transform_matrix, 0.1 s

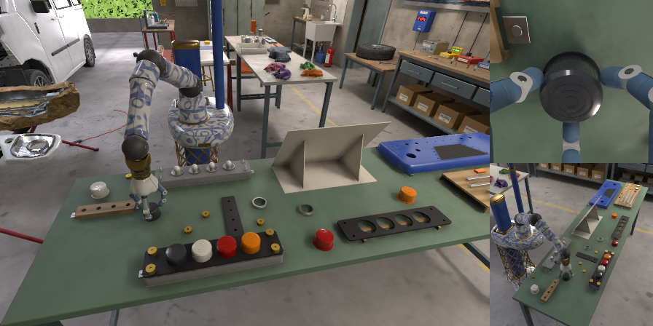R 593 -184 36, 0 -1 -100, 49 87 -1, 59, tips 0 -37 147, 33 19 147, -33 19 147. Base. Camera 1321 2 700, -81 17 -57, 20 98 1
matrix: -0.870 0.493 0.001 0.593 0.493 0.870 -0.011 -0.184 -0.006 -0.009 -1.000 0.036; gripper: 0.059; thumb: 0.000 -0.037 0.147; index: 0.033 0.019 0.147; middle: -0.033 0.019 0.147
base: 0.000 0.000 0.000

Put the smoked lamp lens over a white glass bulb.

gripper: 0.039; thumb: 0.000 -0.032 0.147; index: 0.029 0.017 0.147; middle: -0.028 0.017 0.147
